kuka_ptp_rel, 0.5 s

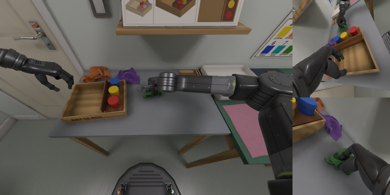R joints 96 30 -97 106 -136 65 -106, 557 -31 20, 9 3 -100, 96 26 10, 5, tips 14 34 125, 23 51 126, 6 58 125, -9 41 57, -21 41 52. L joints 96 76 -73 92 117 -79 -49, 478 374 142, 0 0 -100, -42 91 0, 35, tips 15 -22 124, 24 -71 125, 6 -72 125, -10 -40 66, -22 -39 59. Torso joints 177. Base. Head 0 42. Camera 160 2 471, 62 0 -79, 0 -100 0

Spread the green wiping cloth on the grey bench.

R: PTP_REL {A1 1.27, A2 0.11, A3 0.71, A4 0.74, A5 1.55, A6 1.04, A7 -0.39}
R: GRIP(0.0)
R: SET_ring({ring_x -0.6, ring_y 2.2, ring_z -1.2})
R: SET_little({little_x -0.5, little_y 1.3, little_z -1.6})
L: PTP_REL {A1 -0.01, A2 0.06, A3 0.01, A4 0.06, A5 0.02, A6 0.01, A7 -0.01}
L: GRIP(35.1)
